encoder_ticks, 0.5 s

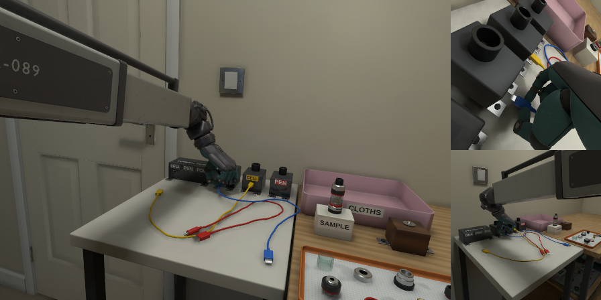R joints 5 80 247 -32 -82 94, 772 -149 14, 0 10 -100, -6 -99 -10, 0, tips 17 36 104, 20 59 103, 7 33 70, -8 28 64, -17 31 57. Torso joints 707. Base. Camera 36 -300 302, 96 18 -22, 20 -98 6
2101,2961,247,1687,1120,3115,0,17,36,104,20,59,103,7,33,70,-8,28,64,-17,31,57,707,0,0,2048

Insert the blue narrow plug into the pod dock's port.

2097,2965,246,1677,1102,3147,0,18,42,102,21,53,100,7,33,70,-8,29,64,-16,31,58,707,0,0,2048
